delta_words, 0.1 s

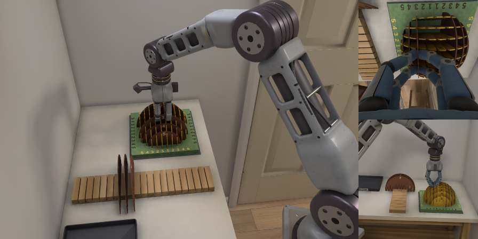R -55 737 907, 0 100 2, -12 -2 99, 0, tips 18 -6 146, 18 6 146, -18 6 146, -18 -6 146. Base. Camera 854, 0 64 77, 100 0 0

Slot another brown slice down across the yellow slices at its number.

R down 11 away 1 tipaway 0t500511495i500485492m500485493r500515493 B500500500
